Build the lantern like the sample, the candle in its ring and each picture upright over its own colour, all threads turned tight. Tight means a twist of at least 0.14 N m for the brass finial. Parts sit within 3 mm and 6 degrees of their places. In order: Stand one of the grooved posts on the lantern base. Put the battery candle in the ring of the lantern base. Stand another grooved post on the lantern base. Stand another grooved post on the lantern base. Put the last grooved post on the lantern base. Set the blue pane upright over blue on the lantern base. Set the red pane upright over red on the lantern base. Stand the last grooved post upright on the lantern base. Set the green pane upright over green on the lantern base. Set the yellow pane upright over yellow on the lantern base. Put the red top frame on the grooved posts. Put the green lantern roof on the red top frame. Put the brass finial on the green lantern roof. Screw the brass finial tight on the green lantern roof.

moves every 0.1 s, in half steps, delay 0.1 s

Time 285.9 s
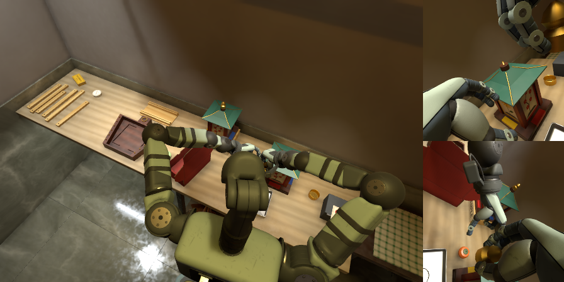C552 R560724391500600500462500593019t513522604i520554605m505554605r492536547e606637318 L553744411543587475427516434048t513491605i520431605m506430606r492466555e453678391

B501485571
B501486565
B501488559
B501489552
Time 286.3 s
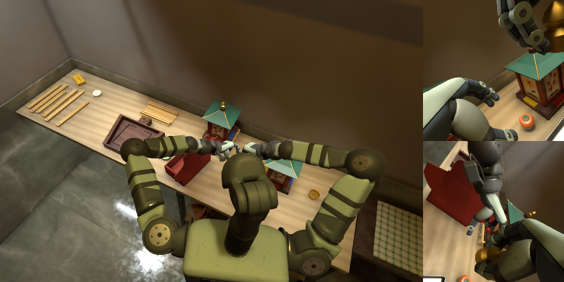C552 R543724398500600500444500583020t513522605i519554605m505554605r492536547e603637336 L531744415547587485443517419048t513491605i520431605m506430606r492466555e438678374

B501491544
B500493535
B500495525
B500497515
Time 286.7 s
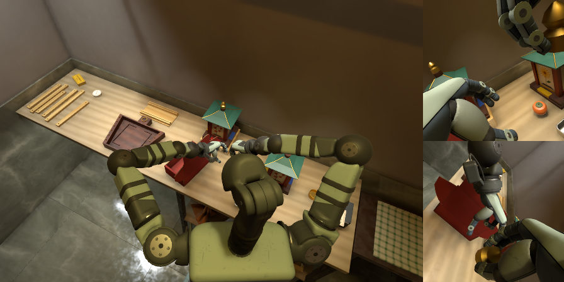C552 R532724400500600500433500575020t513522605i519554605m505554605r492536547e599637347 L518744416549587491454516413048t513491605i520431605m506430606r492466555e430678362

hold
hold
R514498497500498500500 B500500500
R531498492500494500500
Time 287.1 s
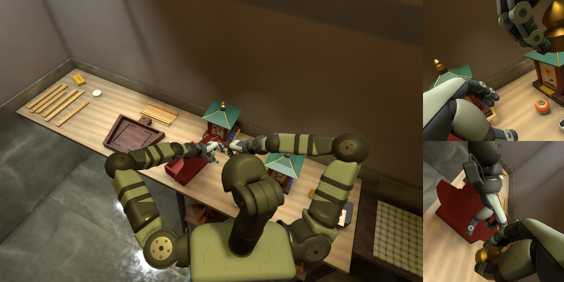C552 R532724400500600500432500573020t513522605i519554605m505554605r492536547e599637349 L516744415549587491455516412048t513491605i520431605m506430606r492466555e429678360

R558498488500488500500
R580498485500484500500
R595498483500482500500
R598500482500482500500 L506498498t500498500i500502500m500502500
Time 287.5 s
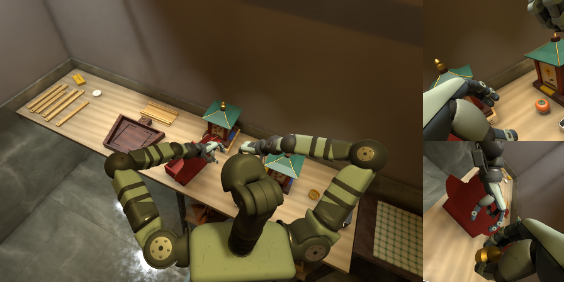C552 R548724397500600500424500565020t513522605i519554605m505554605r492536547e615641342 L516744415549587492455516412048t513491605i520431605m506430606r492466555e429678359

R594502488500482500500 L516500498504502499500t500494500i500505500m500505500
R592504498499484498500 L532502498509502494500m500505500
R587510512499486498500 L558504500513504490500i500505500m500506500
R583516523500486500500 L584506501518508486500t500496500i500505500m500506500
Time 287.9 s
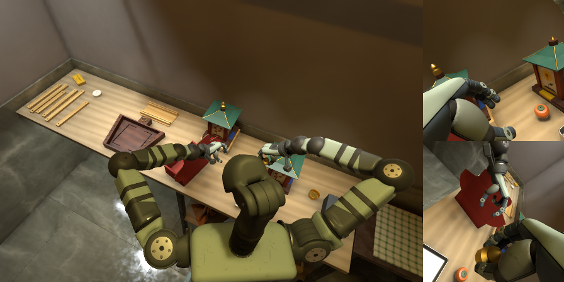C552 R568725397499600500417500555020t513522605i519554605m505554605r492536547e629648333 L524745416552585496454523414037t513486605i520436605m506435606r492466555e433680362

R577520536502488499500e520530507 L598508502524508484500t500496500i500505500m500506500
R573524548501492497500e505526524 L602508502526508483500t500496500i500505500m500506500
R570530556499494498500 L604508501524508484500t500496500i500505500m500506500
R565530560499494498500 L601508500524508484500t500495500i500505500m500506500
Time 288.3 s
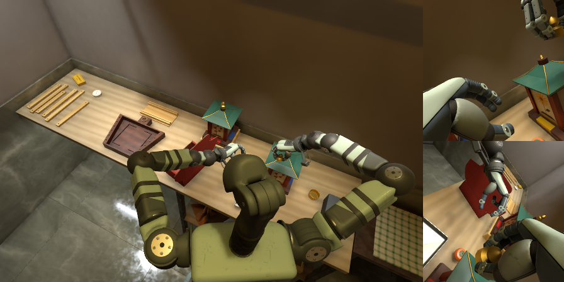C552 R584730406500600500413500549020t513522605i519554605m505554605r492536547e632653334 L545746417561579505453541422028t513482605i520441605m505442606r492466555e443688368

R561528560501494497500 L601506500525508481500t500495500i500505500m500506500e578566516
R554526554502494499500 L601508500525508481500t500495500i500505500m500506500e584570509
R539518538 L597508500524508484500t500495500i500505500m500506500e590564503
R524510523 L590506498522506485500t500495500i500505500m500506500
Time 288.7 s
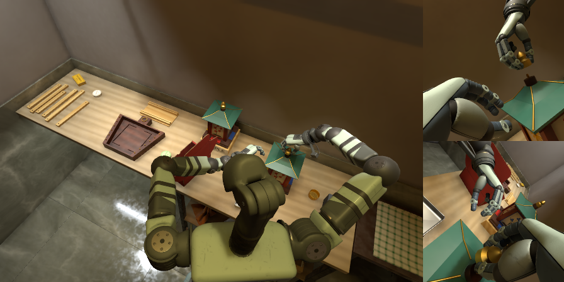C552 R597737419500600500411500545020t513522605i519554605m505554605r492536547e629658344 L568748418571569514454560435016t513477605i520447605m505449606r492466555e460701372

R509502507 L566502497517504489500t499495500i500505500m500506500
R499498498t500515495m501493497 L540502497510504494500t499494500i500505500m500506500
L514500498505502496500t500494500i500505500m500505500
Lt500494500i500505500m500503499
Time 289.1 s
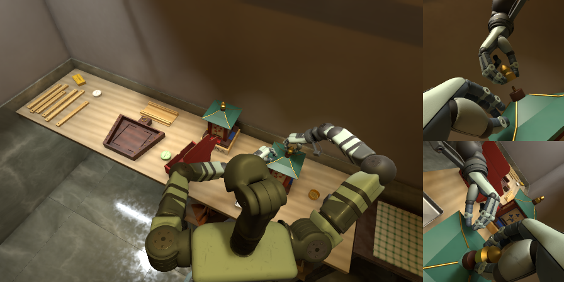C552 R600738421500600500411500545020t512522604i519554605m506554605r492536547e628660346 L582749418577562518457570444002t512470605i520453605m506457606r492466555e476710370

Lt500494500i500505500
Lt500496499i500502499m500502499
R499498496500498500500 Lt501492497i499504498m499504498r500500499
Lt501489495i498505497m499506497r500500497
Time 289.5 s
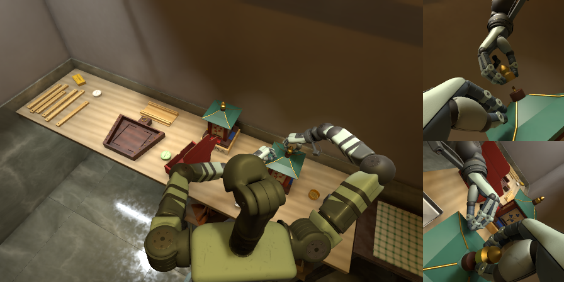C552 R599738421500600500411500545020t512522604i519554605m506554605r492536547e628660346 L582749418577561519457571443000t513466605i520457605m506458605r492466555e476710370

R499496496500500500500 Lt500495499i499502500m500503499
L496498495m500502499
Lt500497499i500502500r500500498
Lr500499498
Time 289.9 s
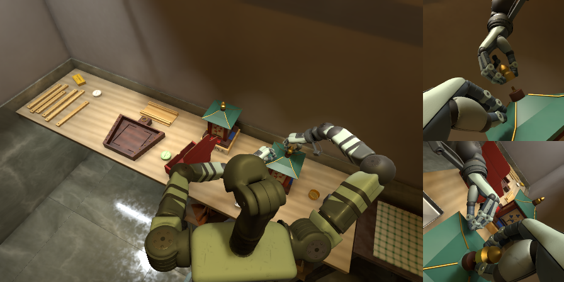C552 R599738421500600500411500545020t512522604i519554605m506554605r492536547e628660346 L582749418577561519457570443000t513465605i520457606m505458605r492466552e476710370

Lm500502499r500499499
hold
R497500497t502515496m499493497
R497506499498500501500
R496508500497500503500
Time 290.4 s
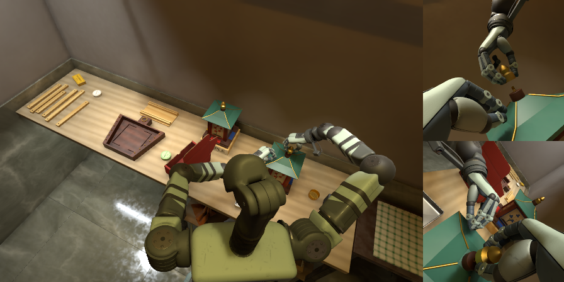C552 R599738421500600499411500545020t513522604i519554605m506554605r492536547e628660347 L582749418577561519457570443000t513465604i520458605m506459605r492465551e476710370

R496508500495500504500
R497508499
R497510499
R497510499
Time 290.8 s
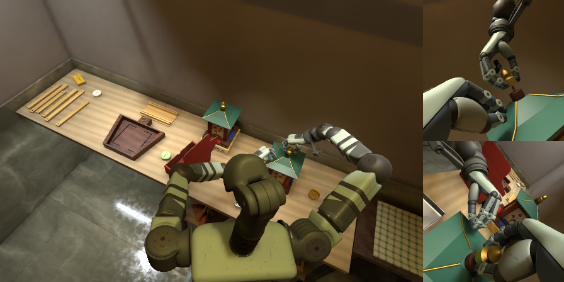C552 R599741422498600497411499545020t513522604i519554605m506554605r492536547e628662348 L582749418577562518457570443000t513465604i520458605m506459605r492465551e476710370

R499510496
R499506496
Rt501510497i499495498m500496498
Rt501511497
Rt501510498
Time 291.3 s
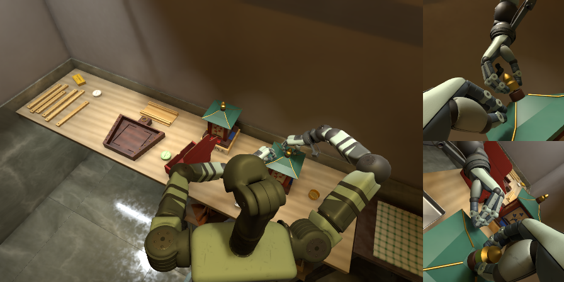C552 R599743422498600497411499545020t513521604i519554605m506554605r492536547e628663349 L582749418577561519457570443000t513465604i520458605m506459605r492465551e476710370

hold
R499500496499522498500t501513497i499494498m500494498
R499500498497558499500t501515496i499493498
R499500498497584499500t501517495i499492498m499493498 L499504496
R499500496499592498500t502518495 L497514497
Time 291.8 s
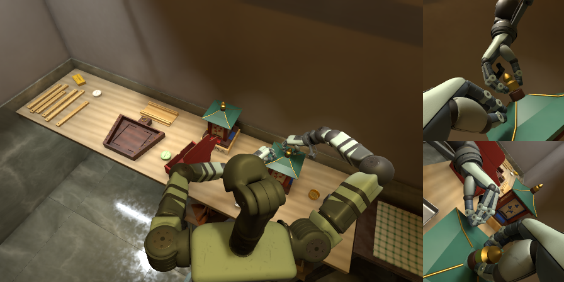C552 R599743422498600497422500562020t513521604i519554605m506554605r492536547e630662346 L582749418577561518457570443000t513465604i520458605m506459605r492465551e476710370

R499500496499592496500m499492497 L497518499
R499500498497590497500e487486510 L497516499
R497502499497590499500 L497512499
R499502498497592499500 L497512499
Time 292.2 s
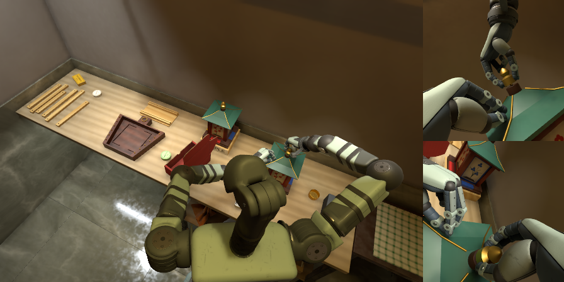C552 R599743422498600497480503598019t512522604i519554605m505554605r492536547e631659342 L582753418577561519457571443000t513465604i520458605m506459605r492465551e477713370

R499502496497592497500t501509498i500496499m500496499 L499510496t500493498i499503499m499503499
R497502497497590497500t500501500i500501500m500500501 Lt501489496i498506497m499506497r500500499
R497500499497570499500t500499500m500501500 Lt501485494i497509496m499509495r500499498
R497498499500534500500 Lt501487494m499510495
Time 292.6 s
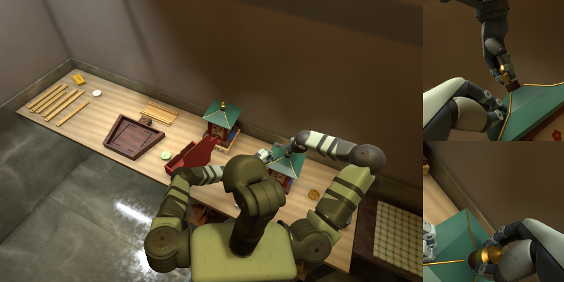C552 R600743421498600497548504588021t512522604i520554605m505555605r492536547e616653353 L582754418577561519457571444000t514462603i520456606m505458606r492465551e477714369

R499496498500486500500t501499500i500501500m500500499 L501504497t500493497i499506498m499508497r500499498
R499494496501438502500t501499500m500501500 Lt499497498i500504498m498506498r500500499
R499496496501412504500t501496500i500505500m500504500e583526445 Lr500501501
R499496498503404503500i500504500m500504500 Lr500501502
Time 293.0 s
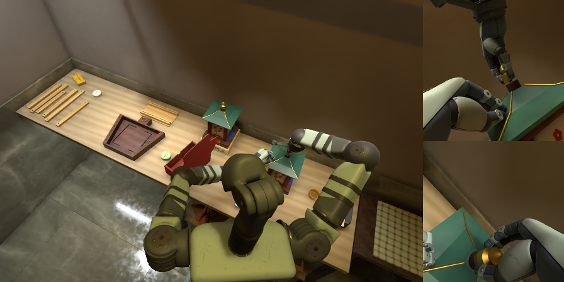C552 R599742421498600497533504594024t512520604i520556605m505557605r492536547e623654348 L582754418577561519458571444000t514462603i520457605m506459606r492464548e478714369

R500498500503402501500t500498500 Lt500495499
R498498501503402501500i500502500r500499504
R496498500503402503500m500501500 Lr500500501
R497500497503402503500r500500505
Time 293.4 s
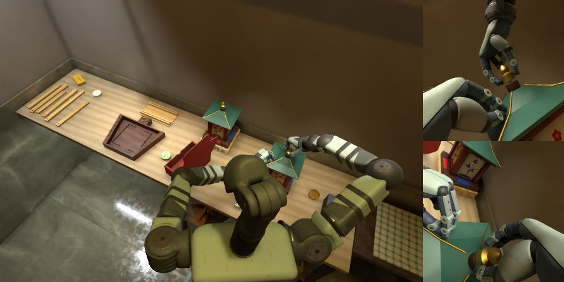C552 R599742422498600496460502592031t512517604i520560605m505561605r492535549e632661342 L582754418577561519458571444000t514462604i521456605m506459606r492465550e478714369

R499500496503402501500r500499505
R499500496503402501500
R497498497503402503500r500499503
R496500495503402503500
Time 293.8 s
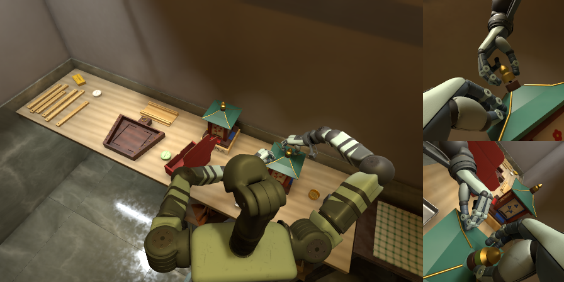C552 R599742422498600497408499540031t512517604i520561605m505561605r492534554e625663352 L582754418577561519458571444000t514462604i521456605m506459606r492465551e478714369

R498500494501402502500
R498500494501402502500
R498500494501402504500
R500498494501404504500
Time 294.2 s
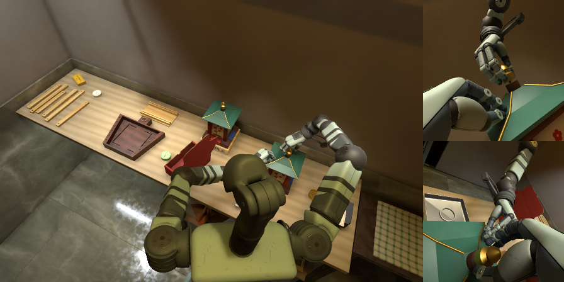C552 R599742421498600497403497475031t512517604i520561605m505561605r492534555e615669363 L582754418577561519458571444000t514462604i521456605m506459606r492465551e478714369

R500498496503404501500t500503500i500496500m500496500
R500500496503404501500t500505500i500495500m500495500e435554537
R498498494501426502500i500495500m500495500
R496496495500466500500t500504500i500496500m500496500
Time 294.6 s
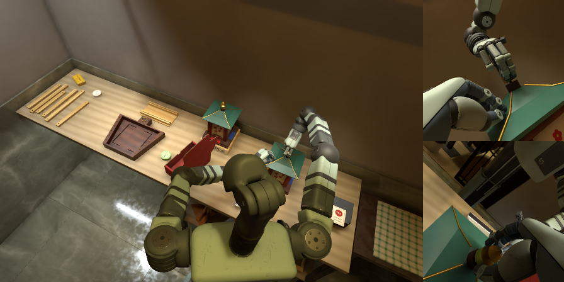C552 R599742421498600497447497415027t512519604i520558605m505558605r492534555e601680373 L582754418577561519458571444000t514462604i521456605m506459606r492465551e478714369

R500498494499514498500t500502500i500499500m500499500
R500498496499562498500t501508498i500496499m500497499r500500499
R499498496499590498500t502515496i499494498m500495498r500500497
R499498496497598499500t502516495i499493497m500494497
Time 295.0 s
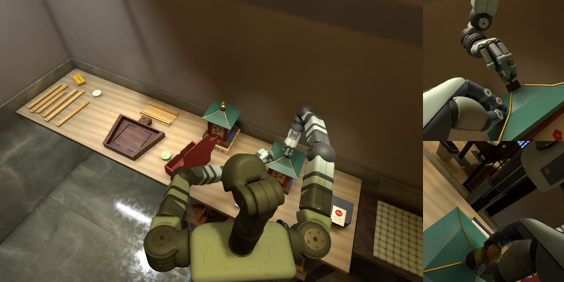C552 R599742421498600497441496419022t512521605i520555605m505555605r492534555e602679373 L582754418577561519458571444000t514462604i521456605m506459606r492465551e478714369

R497496497497598499500t502516496i499491498m500494498
R495496498497598497500t503515496i499491498r500500498
R495496498499598496500r500500498
R496496500499598498500t504514496i499493498r500500498e563472436
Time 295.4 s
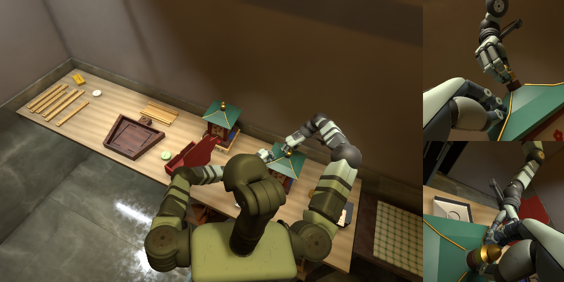C552 R599742421498600497400498490018t511523604i520554605m505552604r492534552e620666359 L582754418577561519458571444000t514462604i521456605m506459606r492465551e477714369

R496496500497598499500t504512497i499495498m500497499r500500498
R497496499497596497500t504509498i499496499m500499500r500500498
R497496499499596496500t504507499i499497499r500501498
R496496500499598498500t504506499i499498499m499500500
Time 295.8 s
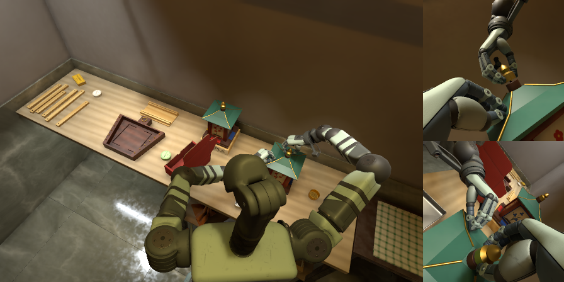C552 R599743421498600496420501561019t511522604i520554605m505553605r492534549e631662345 L582754418577561519458571444000t514462604i521456605m506459606r492465551e477714369

R496496500499598498500
R496496500499598496500t505506499i500498500e493486499
R496496500497598497500t505507499r500500501
R497498499497598499500t505509498i500496499m501499499
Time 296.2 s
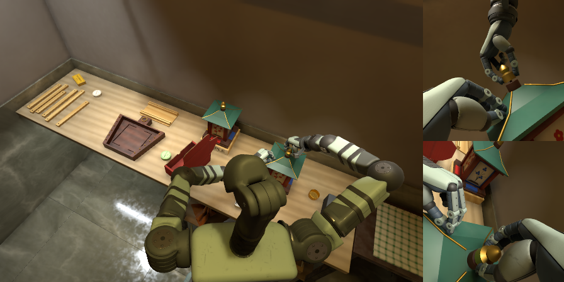C552 R599742421498600497474503597020t511521604i520554605m504553605r492535548e632660342 L582754418577561519458571444000t514462604i521456605m505459606r492465551e477714369

R496500500499598496500t502504499i499498499r500501500
R496498500499598496500t499499500i499500500m500499500r500500499
R496498500499576498500m499500500
R496498501499536498500t500499500i500501500m499501500
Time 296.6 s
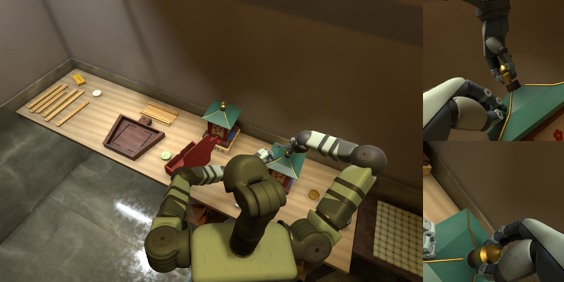C552 R600742421498600497547504588021t511521604i520555605m505554605r492536549e617653353 L582754418577561519458571444000t514462604i521456605m505459606r492465551e477714369

R497500499500488500500t501499500
R499500498501440502500t501499500i500502500m500501500
R501498497501410502500t500495500i500504500m500504500e585528444
R499498498503402503500t500496500i500504500m500504500
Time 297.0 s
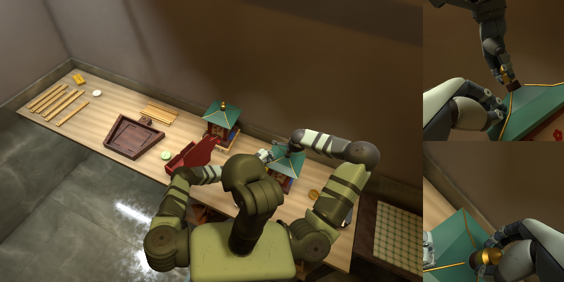C552 R599742422498600497542504591024t511519605i520556605m504556605r492535548e618653352 L582754418577561519458571444000t514462604i521456605m506459606r492465551e478714369

R497498499503402503500t500497500
R497498499503402501500t501500500m501502500r500499503
R496498500504402500500t501501500i500501500r500499505
R497500499503402503500m501501500r500499505
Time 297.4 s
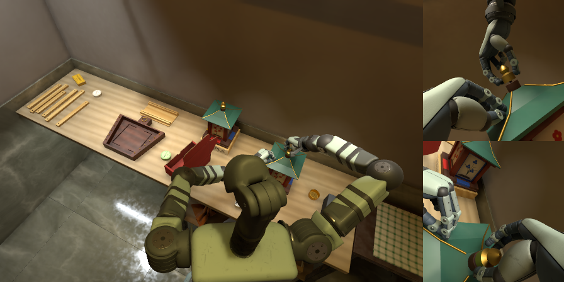C552 R599742421497600496469503595032t511516605i520560605m504560605r492535548e632660342 L582754418577561519458571444000t514462604i521456605m506459606r492465551e478714369

R499500496503402501500t501501500r500500505
R499500496503402501500r500500503
R499500496503402503500
R496500495501402504500
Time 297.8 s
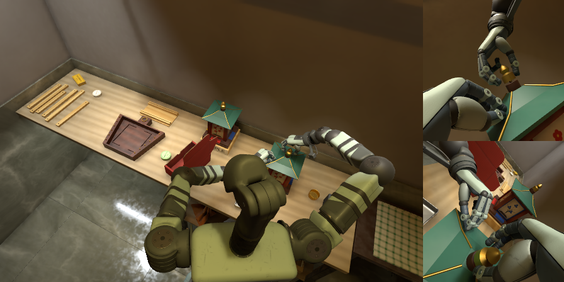C552 R599742422498600497412500548031t512517605i520561605m505561605r492534555e628662349 L582754418577561519458571444000t514462604i521456605m506459606r492465551e478714369

R496500495501402502500
R498498494501402502500
R500498494501402502500
R500500494503404503500
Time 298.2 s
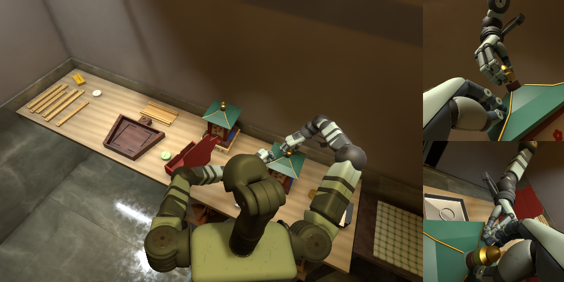C552 R599742421498600497406497465031t512517605i520561605m505561605r492534555e611672367 L582754418577561519458571444000t514462604i521456605m506459606r492465551e478714369

R500500494503404503500t500504500i500496500m500497500
R500498494501404502500t500505500i500495500m500495500e433554538
R498498494500426500500t500505500i500495500
R496498495500466500500t500501500i500499500m500501500
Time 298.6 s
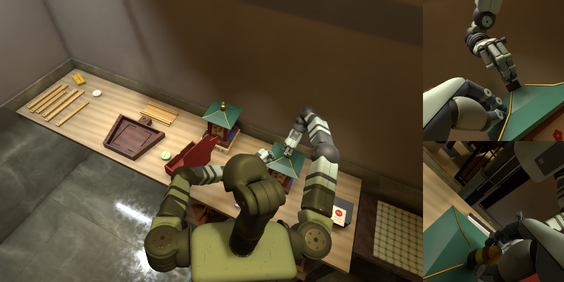C552 R599742421498600497447496415026t512519605i520558605m505559605r492534555e601680373 L582754418577561519458571444000t514462604i521456605m506459606r492465551e477714369

R498498494500492500500t500505499i500499500m500500499
Rt501510498i500496499m500497499r500500498
Rt501507498i500497499m500497499
R499498496t501507499i500496499m500497500r500500497
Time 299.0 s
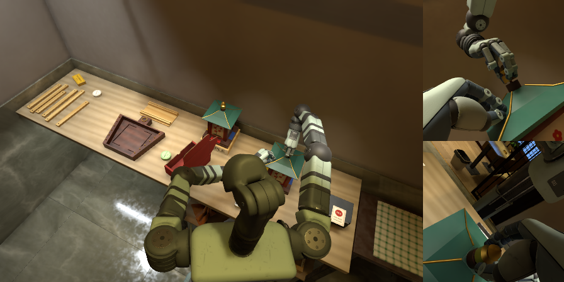C552 R599742421498600497461496408022t513522604i520556605m505557604r492534555e598682375 L582754418577561519458571444000t514462604i521456605m506459606r492465551e477714369

Rt500507499i499495499m500498500
Rt501508498m500497500r500500498
R498498494t501510497i499494498m500497499r500500498
Rr500500498
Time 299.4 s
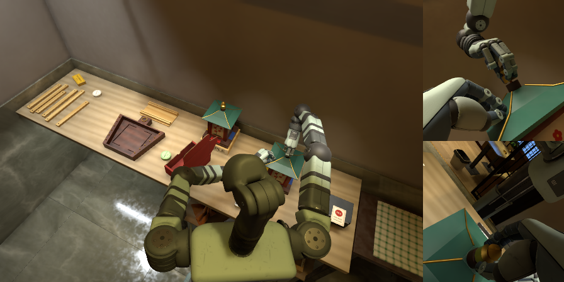C552 R599742421498600497461496408020t512523605i520556605m505554605r492534552e598682375 L582754418577561519458571444000t514462604i521456605m506459606r492465551e477714369

Rt501509498r500500498
R498498494500506500500t501510498r500500498
R498498494500542500500t501511497m500497499r500501498
R497498497499580498500t501512497i499494499
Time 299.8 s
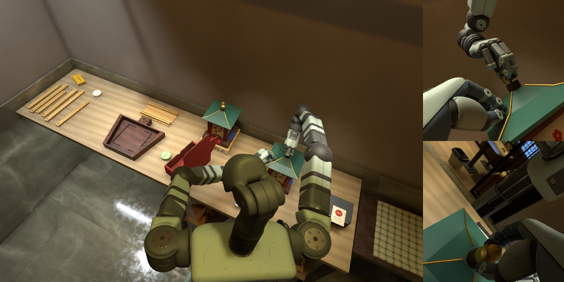C552 R599742421498600497455496411019t512523604i520555605m505554604r492534549e599682374 L582754418577561519458571444000t514462604i521456605m506459606r492465551e477714369

R499498496499594496500t502512497r500501499
R497496497497596497500r500501499
R495496498497598499500t503512497
R496496500499598498500
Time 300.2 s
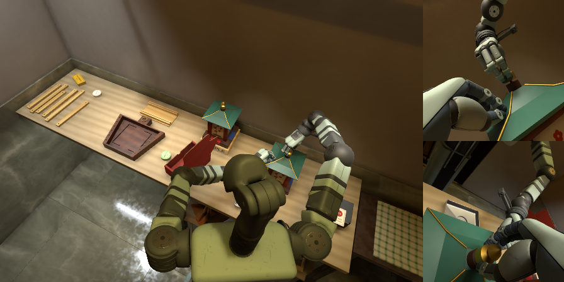C552 R599742421498600497407497463019t511523604i520555605m505554604r492535548e611672367 L582754418577561519458571444000t514462604i521456605m506459606r492465551e477714369

R496496500499596498500
R495496498499596498500t503511497r500501499
R496496500497598497500t503510498i499495499
R496496500497598497500m500498500e545494445
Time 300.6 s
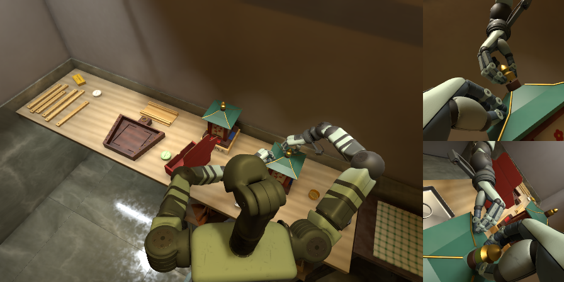C552 R599742421498600497407499537019t511522604i520555605m505554604r492536547e625664353 L582754418577561519458571444000t514462604i521456605m505460605r492465551e477714369

R497498499499596498500t504510498i500496499m500499500
R497498499499596498500t504510498i500497499
R498498501499598496500t504508498
R496498501497598497500t504507498i499498499m500500499r500499501
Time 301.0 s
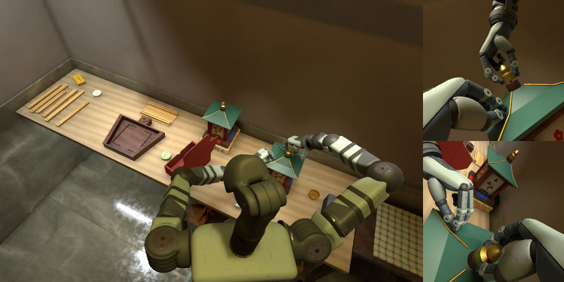C552 R599743421498600497457502590020t511522604i520554605m505554605r492537547e633662342 L582754418577561519458571444000t514462604i521456605m505460605r492465551e477714369

R496498500497598499500
R496498500499598496500t503505499
R496498501499596496500t501502500i500499500m500499500r500501500e418472565
R496498501499590496500t500499500i501500500m500500501r500501499
